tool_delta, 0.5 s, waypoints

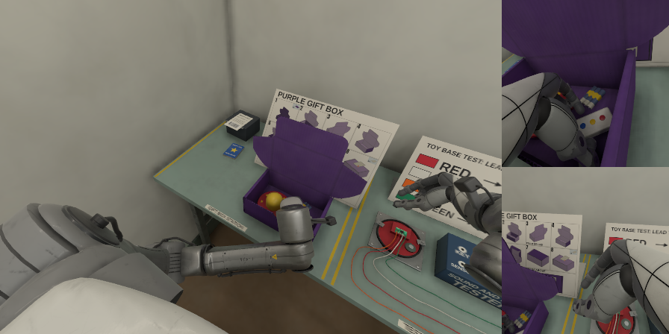R 349 421 310, -45 82 36, 63 0 78, 10, tips 15 32 135, 16 69 135, 7 47 80, -10 44 71. L 158 650 384, 27 96 3, 10 0 -99, 26, tips 15 -21 122, 17 -80 124, 7 -47 80, -11 -43 71. Base. Head 33 46. Camera 660, 0 72 70, 100 0 0

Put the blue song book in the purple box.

R500500500500500500501t500500500i500501500m500500499r500499500 L509491427500500500511t498509506i500491506m500500500r500500500 B500500500
